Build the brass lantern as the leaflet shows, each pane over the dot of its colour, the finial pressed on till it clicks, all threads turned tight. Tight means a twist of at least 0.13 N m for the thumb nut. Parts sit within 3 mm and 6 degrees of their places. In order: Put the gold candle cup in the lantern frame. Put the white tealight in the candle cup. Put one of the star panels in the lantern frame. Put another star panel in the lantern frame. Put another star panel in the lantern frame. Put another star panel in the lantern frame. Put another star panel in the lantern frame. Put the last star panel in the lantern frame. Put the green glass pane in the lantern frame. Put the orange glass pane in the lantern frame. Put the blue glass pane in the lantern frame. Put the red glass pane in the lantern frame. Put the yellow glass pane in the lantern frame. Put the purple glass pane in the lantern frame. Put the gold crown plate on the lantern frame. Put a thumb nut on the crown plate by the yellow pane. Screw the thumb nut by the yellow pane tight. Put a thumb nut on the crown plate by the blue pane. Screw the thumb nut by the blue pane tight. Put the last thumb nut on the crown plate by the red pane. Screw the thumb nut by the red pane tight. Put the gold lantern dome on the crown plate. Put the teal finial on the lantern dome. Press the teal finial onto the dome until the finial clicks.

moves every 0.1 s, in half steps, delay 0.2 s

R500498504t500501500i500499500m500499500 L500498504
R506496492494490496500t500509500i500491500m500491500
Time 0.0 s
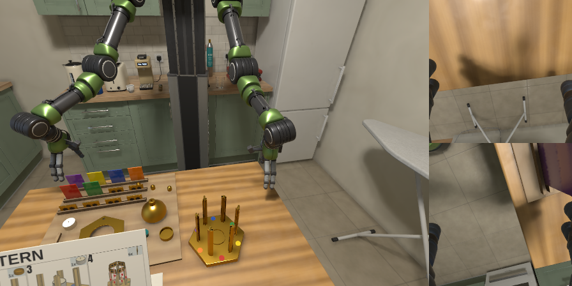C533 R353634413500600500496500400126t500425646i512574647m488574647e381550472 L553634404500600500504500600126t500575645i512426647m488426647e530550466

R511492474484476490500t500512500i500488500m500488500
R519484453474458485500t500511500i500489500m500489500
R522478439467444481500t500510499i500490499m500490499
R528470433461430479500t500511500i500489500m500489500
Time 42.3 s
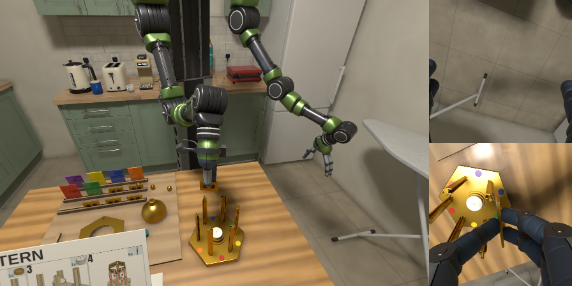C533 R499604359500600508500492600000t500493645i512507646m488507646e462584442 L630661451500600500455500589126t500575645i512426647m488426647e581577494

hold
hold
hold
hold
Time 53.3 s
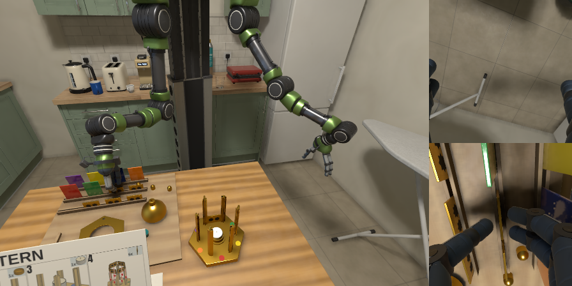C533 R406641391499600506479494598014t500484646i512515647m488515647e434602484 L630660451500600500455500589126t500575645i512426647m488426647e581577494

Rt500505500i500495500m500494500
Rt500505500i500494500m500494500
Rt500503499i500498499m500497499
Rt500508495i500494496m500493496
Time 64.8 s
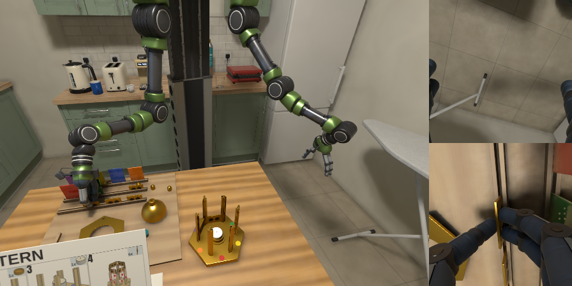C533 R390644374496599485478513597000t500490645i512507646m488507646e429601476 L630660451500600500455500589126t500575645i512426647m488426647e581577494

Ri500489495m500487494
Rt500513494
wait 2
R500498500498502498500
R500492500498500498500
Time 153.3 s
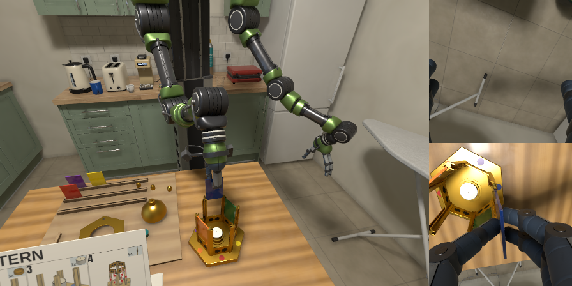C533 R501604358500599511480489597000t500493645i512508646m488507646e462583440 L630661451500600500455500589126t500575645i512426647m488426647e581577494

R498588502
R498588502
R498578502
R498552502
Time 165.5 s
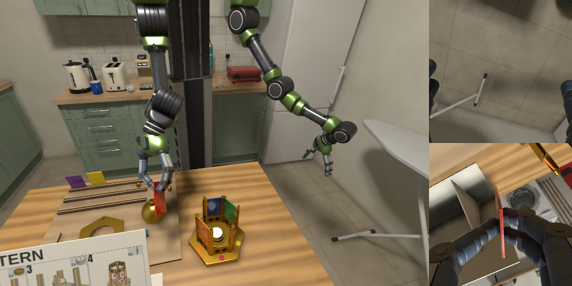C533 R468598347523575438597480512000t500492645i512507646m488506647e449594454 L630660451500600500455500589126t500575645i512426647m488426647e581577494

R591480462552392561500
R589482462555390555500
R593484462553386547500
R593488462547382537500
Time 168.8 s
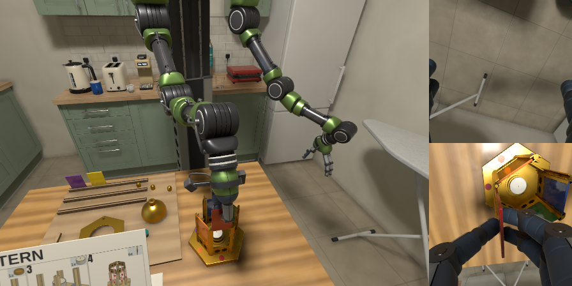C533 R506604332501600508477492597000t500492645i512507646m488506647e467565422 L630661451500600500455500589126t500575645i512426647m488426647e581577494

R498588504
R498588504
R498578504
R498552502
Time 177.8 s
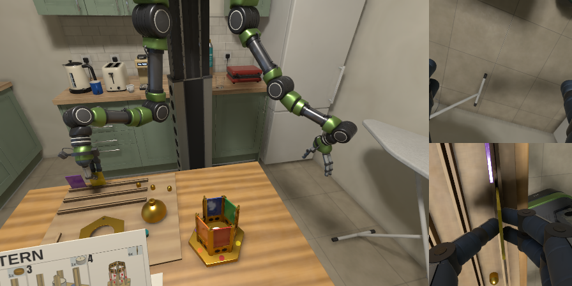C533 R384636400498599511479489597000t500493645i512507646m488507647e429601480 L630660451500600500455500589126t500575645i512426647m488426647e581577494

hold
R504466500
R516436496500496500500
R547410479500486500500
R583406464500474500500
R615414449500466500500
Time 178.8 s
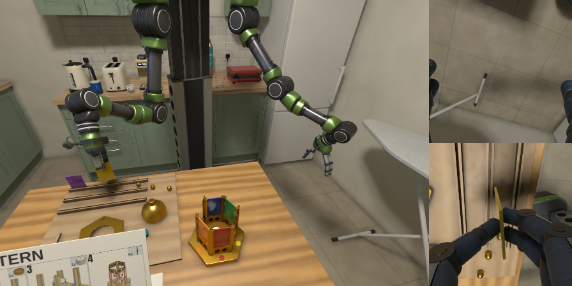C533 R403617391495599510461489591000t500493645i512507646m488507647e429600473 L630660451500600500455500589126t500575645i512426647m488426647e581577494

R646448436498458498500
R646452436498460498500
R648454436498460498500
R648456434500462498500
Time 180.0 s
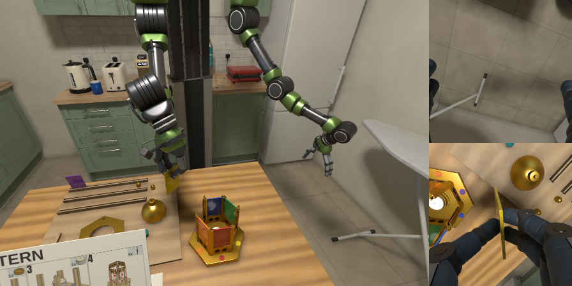C533 R476596358491599505415490551000t500493645i512507646m488507647e449584436 L630660451500600500455500589126t500575645i512426647m488426647e581577494

R650484434498478498500
R648496434498478498500
R642508436498480498500
R613530449498486498500
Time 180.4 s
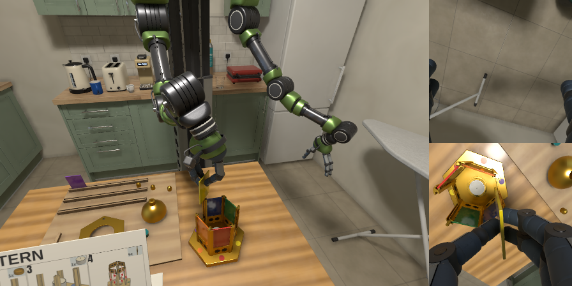C533 R498594349491600504409490541000t500493645i512507646m488507647e458575428 L630661451500600500455500589126t500575645i512426647m488426647e581577494

R575546466498490498500
R538544483
hold
hold
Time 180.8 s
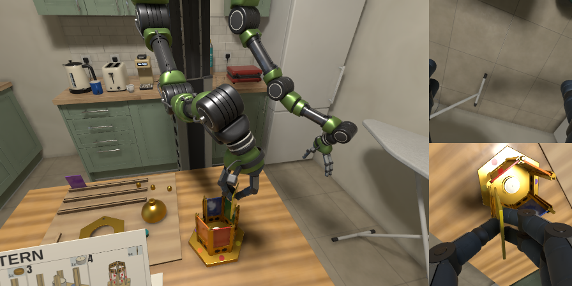C533 R516600340491600503406490533000t500493645i512507646m488507647e469563421 L630661451500600500455500589126t500575645i512426647m488426647e580577494

Rt500514493m500485493
hold
hold
hold
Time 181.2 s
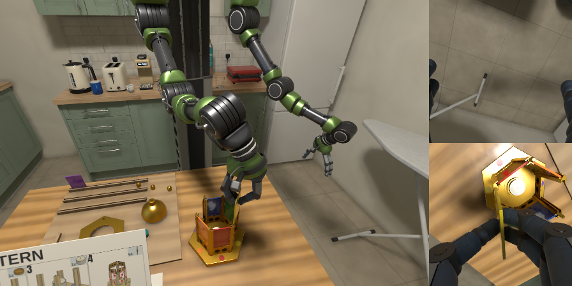C533 R517601340492600503406491533000t500493645i512507646m488507647e469563421 L630661451500600500455500589126t500575645i512426647m488426647e581577494

hold
R496498502
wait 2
R496500506502498500500
R498504508504494500500
R498508508
R498510506
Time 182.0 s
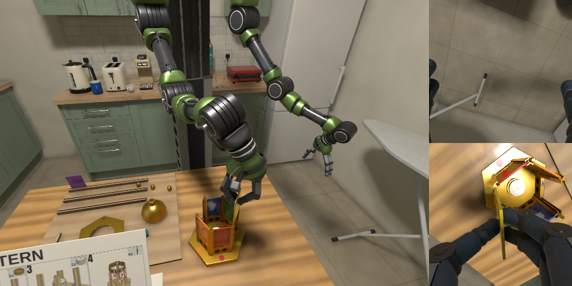C533 R516601340491600503406491532000t500493645i512507646m488507647e469563421 L630661451500600500455500589126t500575645i512426647m488426647e581577494

R498512504
R498512502
R498510502
R498504502
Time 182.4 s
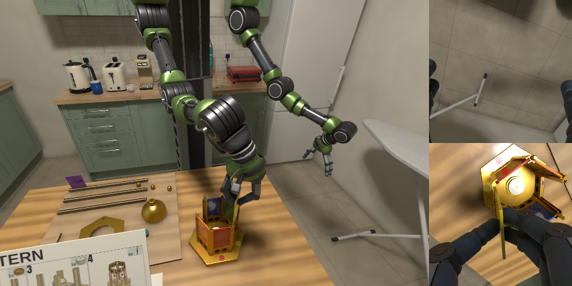C533 R516603341491600504405490530000t500493645i512507646m488507647e469563421 L630661451500600500455500589126t500575645i512426647m488426647e581577494

hold
hold
R498522502
R498548502
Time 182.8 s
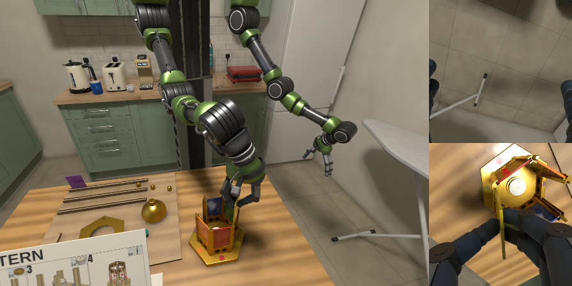C533 R516604341491600504405490530000t500493645i512507646m488507647e469563421 L630661451500600500455500589126t500575645i512426647m488426647e581577494

R498576504
R498588502
R498588502
R498578502
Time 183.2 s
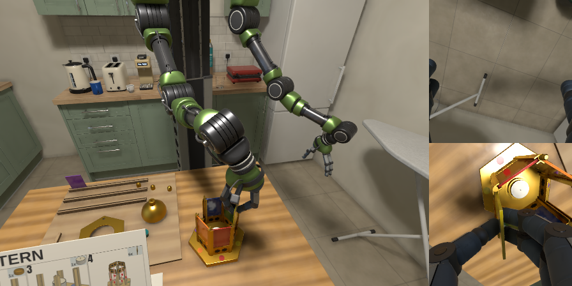C533 R517614341491600505405490530000t500493645i512507646m488507647e468565422 L630661451500600500455500589126t500575645i512426647m488426647e581577494

R498552504
hold
hold
hold
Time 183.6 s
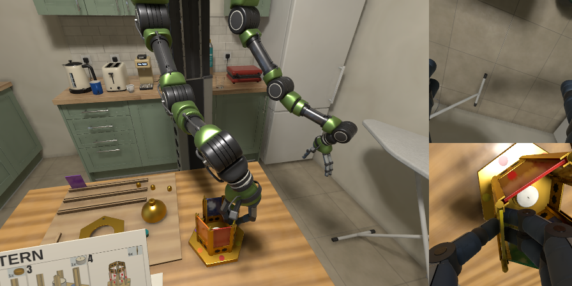C533 R517624341491600505405490530000t500493645i512507646m488507647e468566423 L630661451500600500455500589126t500575645i512426647m488426647e581577494

hold
Rt500510496i500492497m500488495
Rt500503499i500497499m500496499
Rt500499500i500501500m500501500
Rt500498500i500502500m500502500
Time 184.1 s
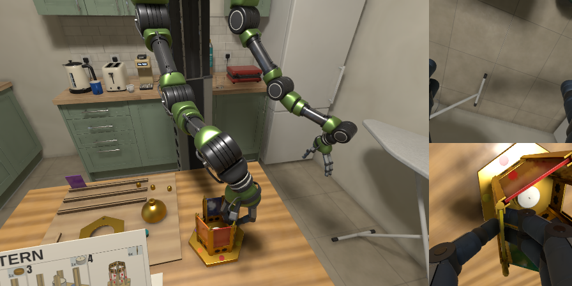C533 R517624341491600504405490530000t500492645i512508646m488507647e468566423 L630661451500600500455500589126t500575645i512426647m488426647e581577494

Rt500497499i500503499m500503499
Rt500496499i500504499m500504499
Rt500494500i500506500m500507500
Ri500504501m500506500
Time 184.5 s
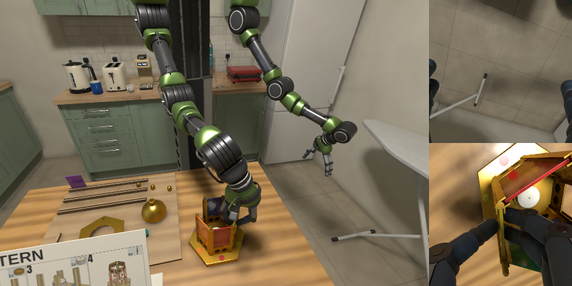C533 R517624341491600504405490530005t500488645i512511646m488510647e468566423 L630661451500600500455500589126t500575645i512426647m488426647e581577494

Ri500503501
hold
hold
hold
R498468502
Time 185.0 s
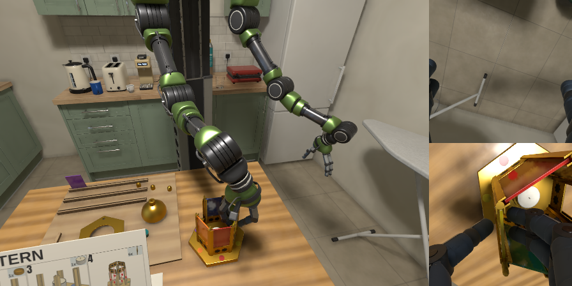C533 R517624341491600504405490530014t500484645i512515646m488516647e468566423 L630661451500600500455500589126t500575645i512426647m488426647e581577494

R492438504t500499500i500501500
R460422515500504500500
R421426530500508500500
R381446545500514500500
R357464554500516500500
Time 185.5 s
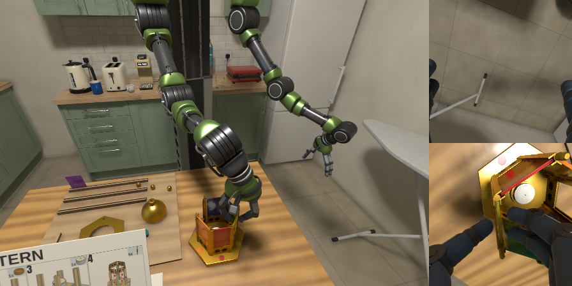C533 R514616342492600504405491531016t500483645i512516646m488516647e466569425 L630661451500600500455500589126t500575645i512426647m488426647e581577494

R346480560500520500500
R342488560500520500500
R342494562502522500500
R342496562502524500500
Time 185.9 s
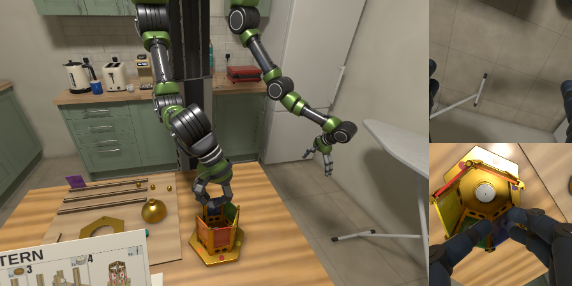C533 R493610350493600504408491539016t500483645i512516646m488516647e454581434 L630660451500600500455500589126t500575645i512426647m488426647e581577494

R342500562502526502500
R342502560500528502500
R342504560500530502500
R342504560500530500500
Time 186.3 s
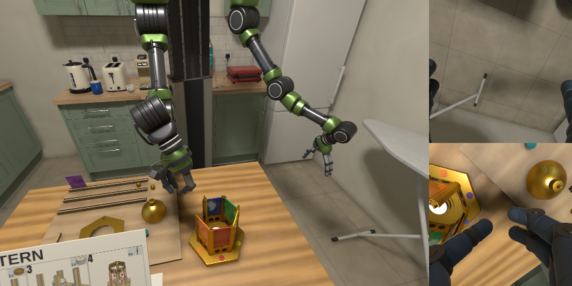C533 R468609359493600505414492551016t500483645i512516646m488516647e443590444 L630661451500600500455500589126t500575645i512426647m488426647e581577494

R342506560502532500500
R344506560500534500500
R344508560500536502500
R344510562500536502500
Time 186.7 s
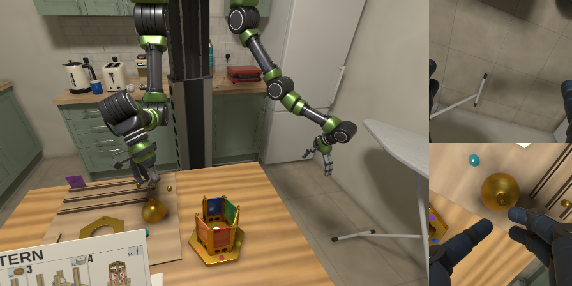C533 R443610368495600506424492565016t500483645i512516646m488516647e434594453 L630660451500600500455500589126t500575645i512426647m488426647e581577494

R344512560500536502500
R344514560500538502500
R346516560500538502500
R346516560500540502500
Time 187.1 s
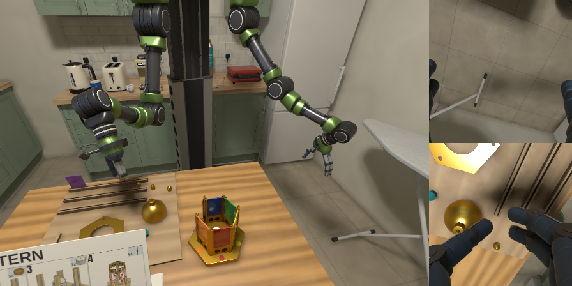C533 R418612377496600507438492578016t500483645i512516646m488516647e428597461 L630660451500600500455500589126t500575645i512426647m488426647e581577494

R346520560500540502500
R346522560500538502500
R348528560500538502500
R351532558500536502500
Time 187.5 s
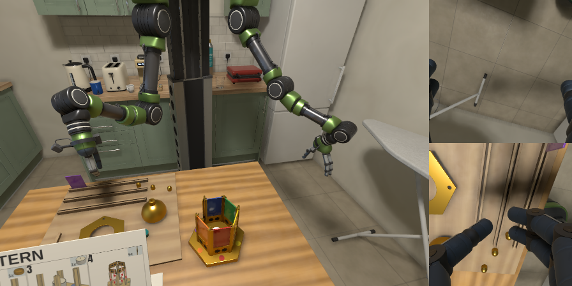C533 R393615386497600507457492590016t500483645i512516646m488516647e423598466 L630660451500600500455500589126t500575645i512426647m488426647e581577494

R375540549500530500500
R403542539500524502500
R443532526
R472518515
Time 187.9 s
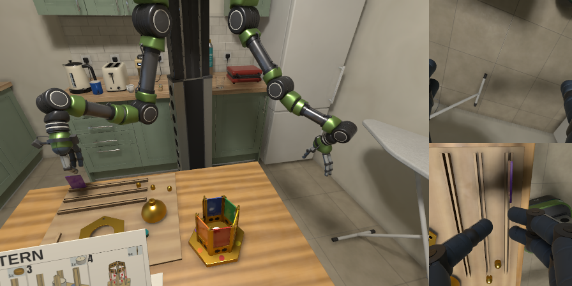C533 R371621394499600508474492596016t500483645i512516646m488516647e417597468 L630660451500600500455500589126t500575645i512426647m488426647e581577494

hold
hold
R500498502500500500500
hold
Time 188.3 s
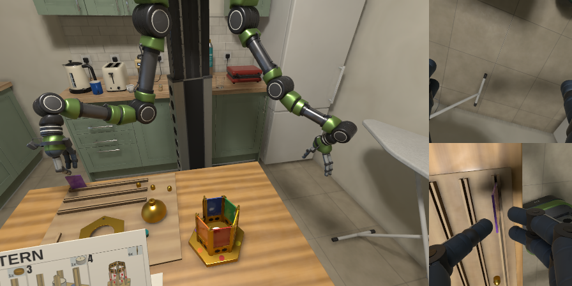C533 R366624396498600508479492597016t500483645i512516646m488516647e417597469 L630660451500600500455500589126t500575645i512426647m488426647e581577494

R500512498504500500500
R500536496510500502500
R500558494512500502500
R502566494510500502500
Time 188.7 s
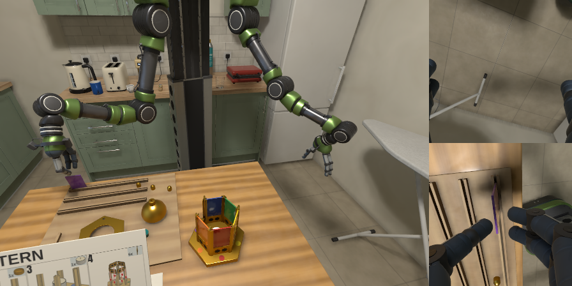C533 R366626396498599510479490597016t500483645i512516646m488516647e417597468 L630660451500600500455500589126t500575645i512426647m488426647e581577494

R500554498
R500534500
hold
hold
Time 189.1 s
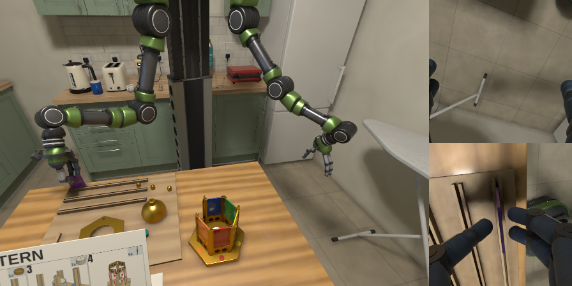C533 R366635395498599515479485597016t500483645i512516646m488516647e418597468 L630660451500600500455500589126t500575645i512426647m488426647e581577494

Rt500504500i500495500m500495500
hold
Rt500504500i500495500m500495500
Rt500504500i500495500m500495500
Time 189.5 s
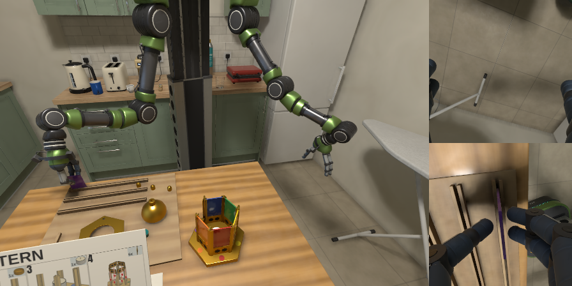C533 R366635395497599514479485597010t500486645i512513647m488513647e418597468 L630660451500600500455500589126t500575645i512426647m488426647e581577494

Rt500504500i500495500m500495500
Rt500504500i500495500m500495500
Rt500504501i500500499m500500499
Rt500504500m500501499
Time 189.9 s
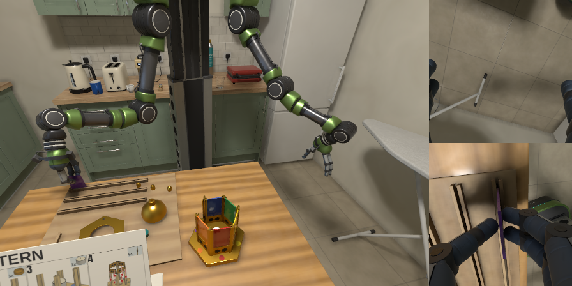C533 R366635395497599514479485597002t500490645i512509647m488509647e418597468 L630660451500600500455500589126t500575645i512426647m488426647e581577494

Rt500503498i500496498m500495498
Rt500507495i500490496m500489496
Rt500512493i500485495m500485494
Rt500513493i500486495m500486494
